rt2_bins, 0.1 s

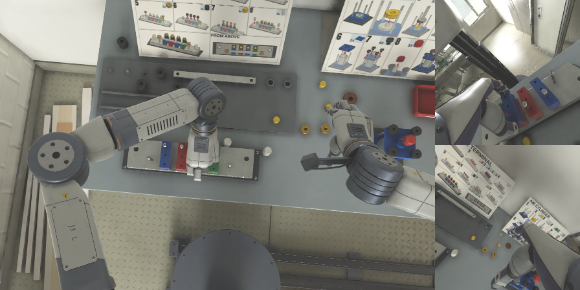R 498 -162 264, 0 0 -100, 100 1 0, 96, tips 15 -12 123, 21 106 124, 4 106 125, -13 107 122, -28 104 102. L 446 136 95, 0 0 -100, 100 0 0, 66, tips 15 -6 125, 23 -88 125, 6 -88 125, -10 -42 56, -22 -42 51. Camera 325 86 1078, 16 0 -99, 9 -100 1

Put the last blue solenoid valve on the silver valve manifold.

0 128 128 128 128 128 128 0 128 128 128 128 128 128 128 128 128 128 128 128 128 128 128 128 127 127 126 128 128 118 128 128 128 128 128 128 128 128 128 128 128 128 128 128 128
